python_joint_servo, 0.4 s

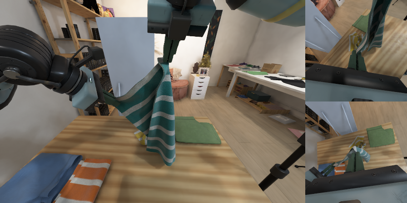R joints 153 16 -73 86 -93 104 71, 516 -42 789, 60 5 -80, 0 -100 -7, 2. L joints 139 50 -79 119 -92 69 6, 511 124 652, 56 -43 -71, -81 -44 -38, 3. Torso joints 385. Base. Head 0 29. Camera 213 0 815, 88 0 -48, 0 -100 0
right.servo_j([2.664, 0.284, -1.266, 1.502, -1.622, 1.808, 1.245])
right.gripper.move(0.002)
left.servo_j([2.428, 0.869, -1.386, 2.080, -1.601, 1.210, 0.098])
left.gripper.move(0.003)
torso.move(0.385)
base.move(0.000, 0.000, 0.000)
head.move(-0.001, 0.499)

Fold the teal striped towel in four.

right.servo_j([2.662, 0.285, -1.280, 1.484, -1.626, 1.808, 0.924])
right.gripper.move(0.000)
left.servo_j([2.484, 0.830, -1.386, 1.999, -1.557, 1.320, -0.033])
left.gripper.move(0.000)
